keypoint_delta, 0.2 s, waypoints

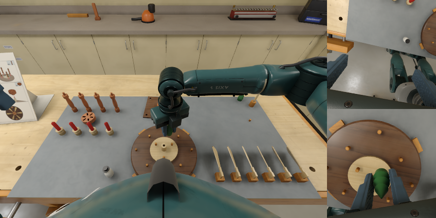R 20 416 282, 0 100 0, 90 0 43, 26. L -317 154 161, 0 100 0, 100 0 0, 110. Base. Head 0 47. Camera 523, 0 73 68, 100 0 0

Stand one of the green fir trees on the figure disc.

R463501484524500510476500490 L500500500
